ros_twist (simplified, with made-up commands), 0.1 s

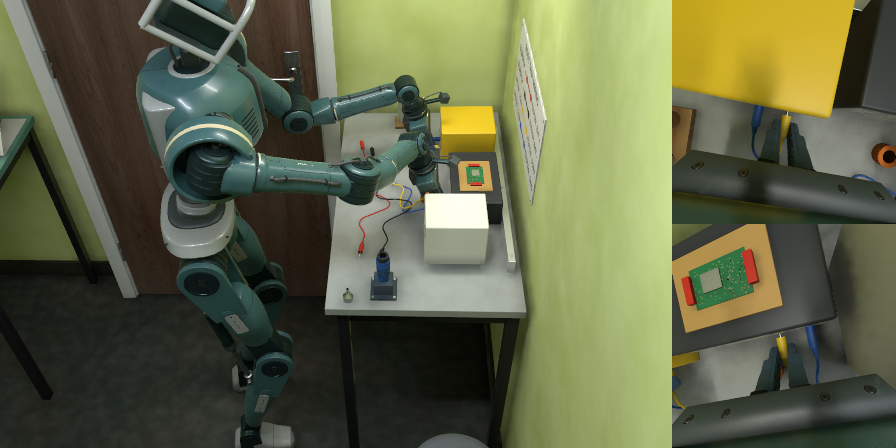R 585 31 49, 37 7 -93, -19 -97 -15, 11. L 612 244 49, 34 -3 -94, -21 -98 -5, 11. Base. Camera 204 -1385 1376, 5 72 -70, 99 -13 -6

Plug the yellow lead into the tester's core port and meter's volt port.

right_twist: {linear: {x: 0.042, y: -0.009, z: -0.001}, angular: {x: 0.00, y: 0.00, z: 0.00}}
right_gripper: {position: 0.000}
left_twist: {linear: {x: 0.047, y: -0.011, z: 0.001}, angular: {x: 0.00, y: 0.00, z: 0.00}}
left_gripper: {position: 0.000}
cmd_vel: {linear: {x: -0.004, y: 0.000}, angular: {z: 0.00}}
